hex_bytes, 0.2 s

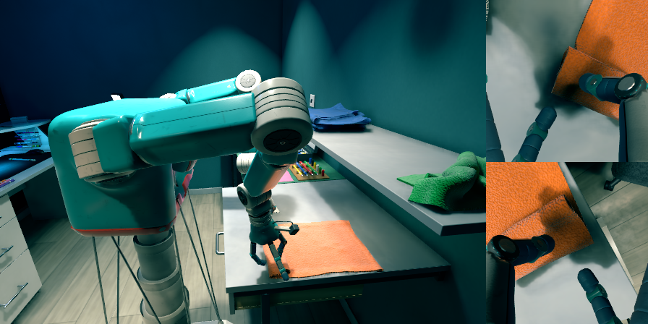R 62 497 587, 20 98 1, -93 19 -31, 34, tips 0 -24 123, 96 0 109, 0 23 123, -96 0 108. L 55 496 806, 20 98 1, 96 -19 -22, 33, tips 0 23 123, 95 0 110, 0 -23 123, -95 0 110. Base. Camera 1298, -1 33 94, 100 3 0

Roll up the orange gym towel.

81B7ED85C81E7F67E6B1E8008008008008008008008008008008008007CB8018687F380E7EAB2D800800800800800800800800800800800800800800800
